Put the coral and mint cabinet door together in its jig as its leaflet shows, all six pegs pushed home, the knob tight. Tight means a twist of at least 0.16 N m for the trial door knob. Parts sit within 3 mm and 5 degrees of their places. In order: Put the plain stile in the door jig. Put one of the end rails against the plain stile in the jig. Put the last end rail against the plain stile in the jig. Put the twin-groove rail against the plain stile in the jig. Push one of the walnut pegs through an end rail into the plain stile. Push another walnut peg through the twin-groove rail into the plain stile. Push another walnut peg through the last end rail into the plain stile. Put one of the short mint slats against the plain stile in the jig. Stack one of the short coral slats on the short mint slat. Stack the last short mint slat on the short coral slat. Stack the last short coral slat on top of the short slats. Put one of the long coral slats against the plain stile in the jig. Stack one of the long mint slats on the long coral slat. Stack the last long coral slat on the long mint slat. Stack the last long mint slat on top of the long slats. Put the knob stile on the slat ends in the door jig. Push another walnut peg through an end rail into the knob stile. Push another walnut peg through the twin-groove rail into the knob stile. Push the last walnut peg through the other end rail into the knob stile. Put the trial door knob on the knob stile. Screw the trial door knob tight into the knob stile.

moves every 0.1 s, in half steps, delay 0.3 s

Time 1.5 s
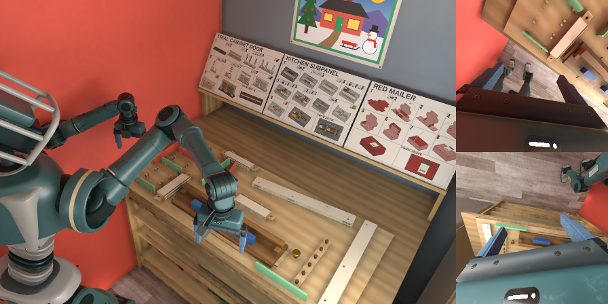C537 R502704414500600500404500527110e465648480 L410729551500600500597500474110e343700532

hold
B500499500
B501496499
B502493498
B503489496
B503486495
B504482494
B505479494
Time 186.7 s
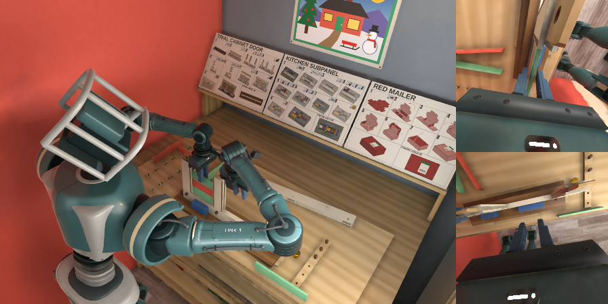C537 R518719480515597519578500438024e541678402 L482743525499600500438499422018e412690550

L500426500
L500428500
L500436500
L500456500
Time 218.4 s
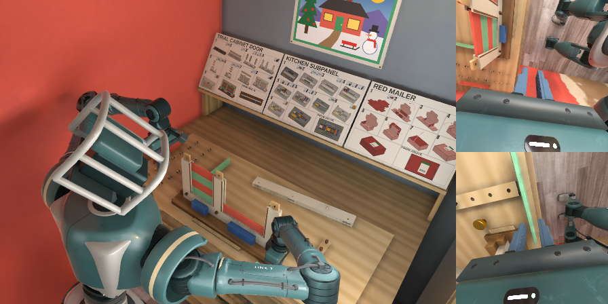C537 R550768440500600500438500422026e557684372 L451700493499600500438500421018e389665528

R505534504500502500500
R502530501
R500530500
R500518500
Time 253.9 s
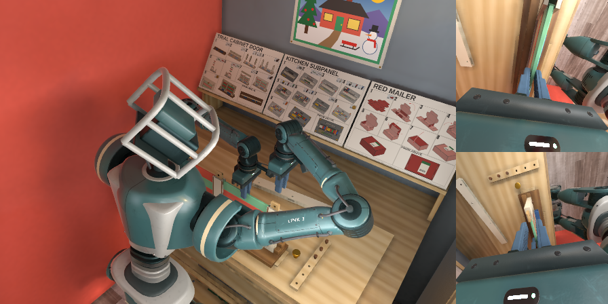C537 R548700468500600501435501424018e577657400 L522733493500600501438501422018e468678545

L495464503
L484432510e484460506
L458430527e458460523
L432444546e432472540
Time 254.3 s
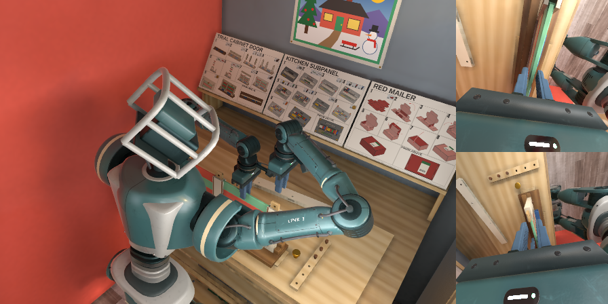C537 R548700468500600501435501424018e577657400 L521728494501600500438501422018e467677545

L419452555e415484547
L416454556499500502500e410484542
L416454556
L416454556499500502500
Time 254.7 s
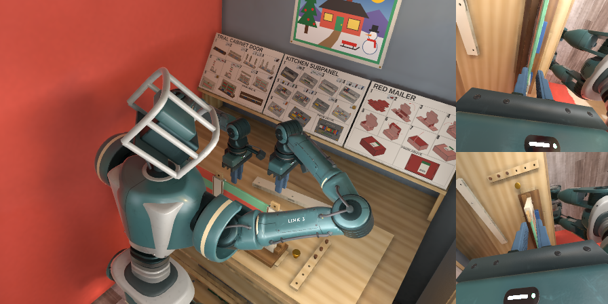C537 R548700468500600501435501424018e577657399 L509717502501600500438501422018e454670552

L414454556
L416454556e399488516
L424458552e398476505
L434462545e411478498
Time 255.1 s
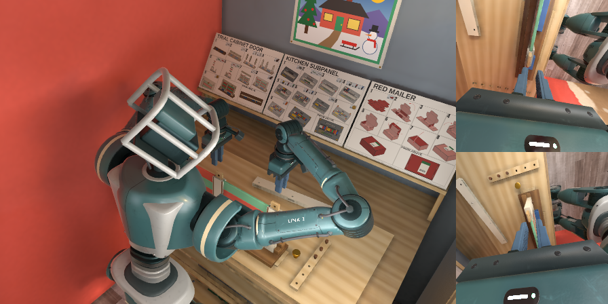C537 R548700468500600501435501424018e577657399 L491707514501600500438501422018e434668559

L461478526
L486492511
L499500502
hold
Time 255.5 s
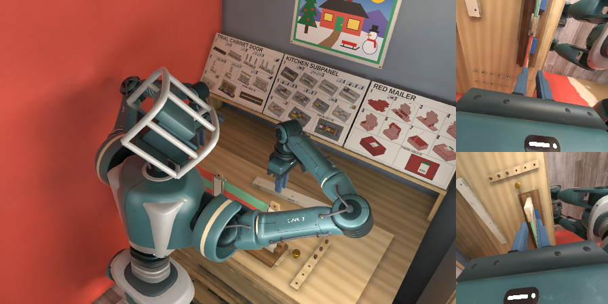C537 R548700468500600501435501424018e577657399 L478700523500600500438500422018e416665560

B499500501
B499500508
B498501522
B496502539
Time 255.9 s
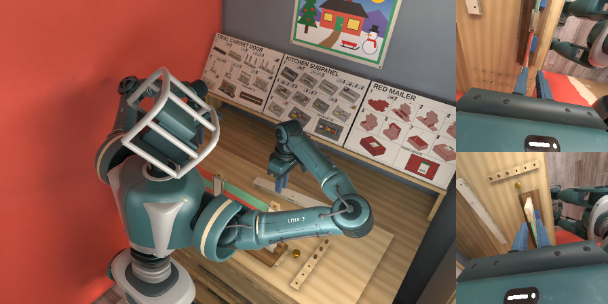C537 R548700468500600501435501424018e577657400 L478700523500600500438500422018e416665560

B495502553
B494502563
B493503568
B493503570
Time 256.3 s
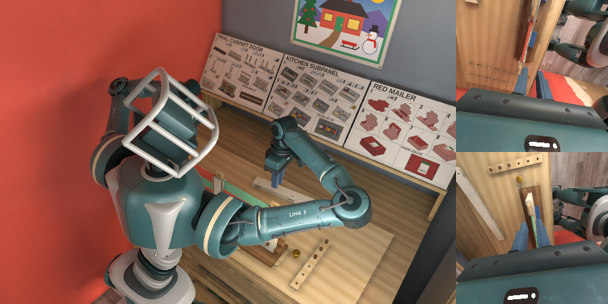C537 R542700479500600501445501416018e579657412 L465700525500600500448500414018e402665554

B494503567
B494502561
B495502551
B497501536
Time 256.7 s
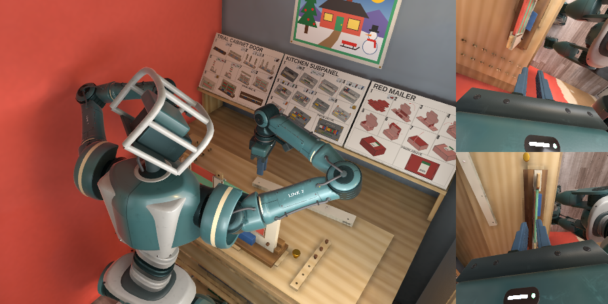C537 R530700494500600501463501407018e580657436 L445700523500600500467500406018e377665540

B498501520
hold
hold
hold
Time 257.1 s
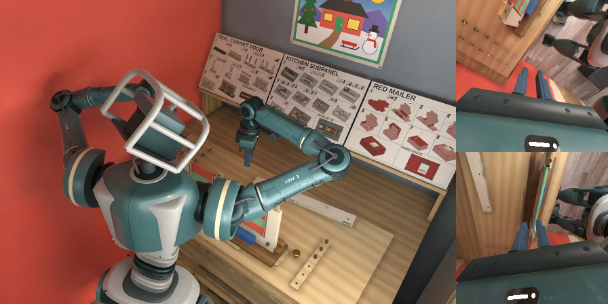C537 R523700500500600501472501404018e578657450 L436700521500600500476500403018e365665529

hold
hold
hold
R523524513500502500540
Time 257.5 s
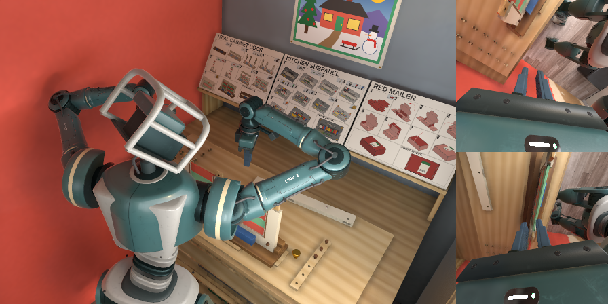C537 R523700500500600501472501404018e578657450 L436700521500600500476500403018e365665529

R546550527500506500540
R559564532499506502540
R563568534500506500536
R564570536500508500500
R564570536500508500500e508528494
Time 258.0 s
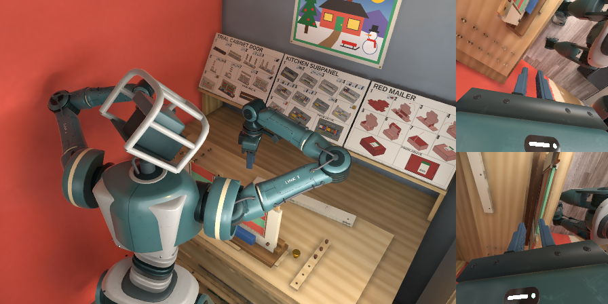C537 R531708505499600501469500405041e580663448 L436700521500600500476500403018e365665529

R564570538500508500500
R564568538501508498500
R564570536501506498500
R564570536500506500500
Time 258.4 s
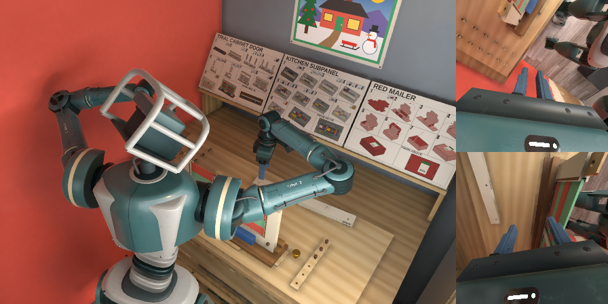C537 R545723512499600500464500407068e583670447 L436700521500600500476500403018e365665529

R564570536500508500500
R564570538502508501500e498516520
R564568538502508501500e496516526
R564568538500508500500e494516527
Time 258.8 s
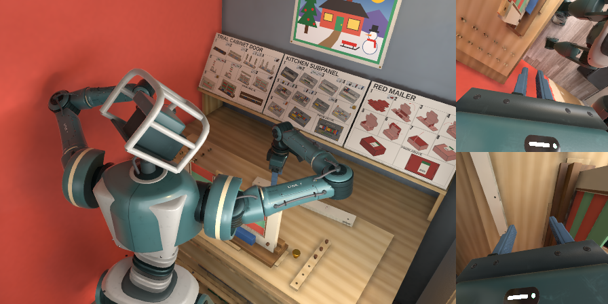C537 R558737519500600499460499409068e583675449 L436700521500600500476500403018e365665529

R564570538501508498500
R563570540502506499500
R563570540502506501500
R562568537500508500500
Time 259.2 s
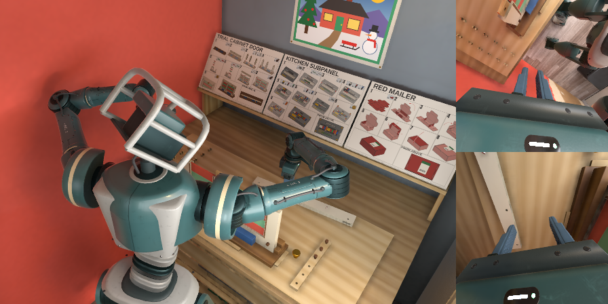C537 R572752526499600499454499411068e582679456 L436700521500600500476500403018e365665529

R556562536500508500500
R547554531502506501500
R528530519
R508510509
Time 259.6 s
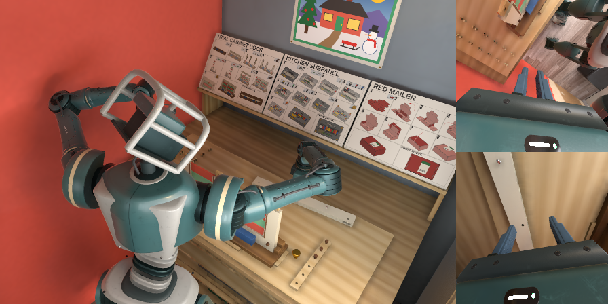C537 R587768535500600499449499414068e579687466 L436700521500600500476500403018e365665529

hold
hold
R507516506501502498500
R512534510501504496500e488514517
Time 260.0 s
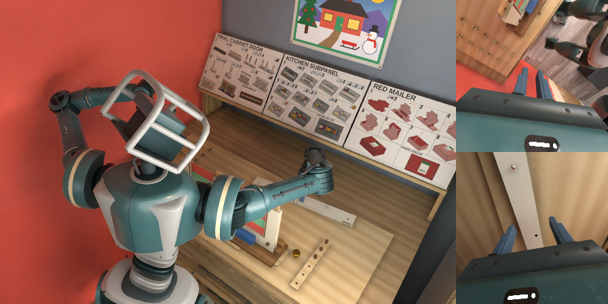C537 R591772537500600500448500414068e577690469 L436700521500600500476500403018e365665529

R510540509e487516517
R507536504e490516514
R502534501
R500530500
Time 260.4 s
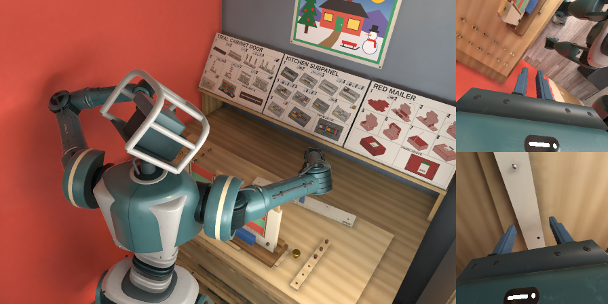C537 R593777538501600500447501415068e575693472 L436700521500600500476500403018e365665529

R499518502
hold
hold
R500500500502500501460
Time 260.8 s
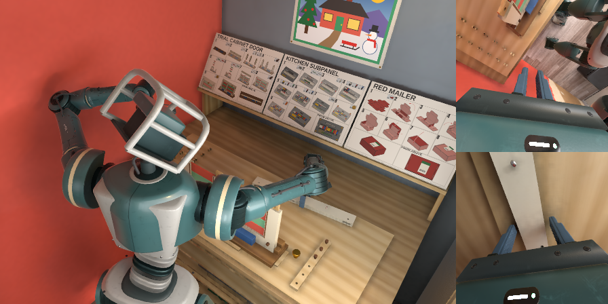C537 R593784538501600500447501415068e574696473 L436700521500600500476500403018e365665529

R501500498500500500460
R501500498500500500460
R500500500500500500460
R500500500500500500460
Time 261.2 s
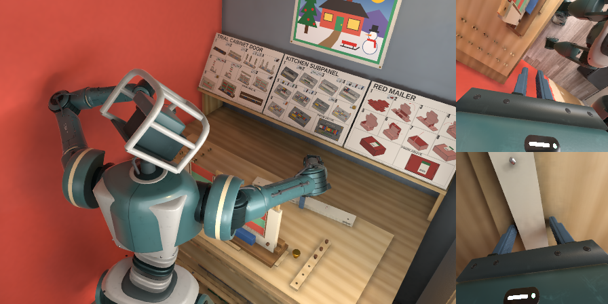C537 R593784539501600501447502415064e574696473 L436700521500600500476500403018e365665529

R500500500500500500490
R500496500500500500490
R500484500500500500490
R501464502
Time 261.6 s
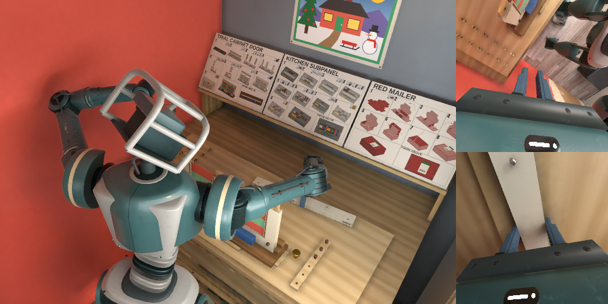C537 R593784538501600501447501415050e574696473 L436700521500600500476500403018e365665529

R499442502
R500430500
R500452500
R500482500
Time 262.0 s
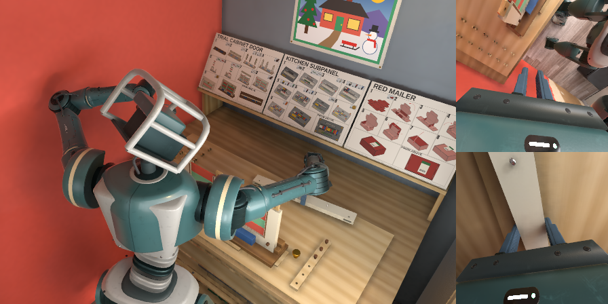C537 R593777538502600501447501415049e575693471 L436700521500600500476500403018e365665529

hold
hold
hold
hold
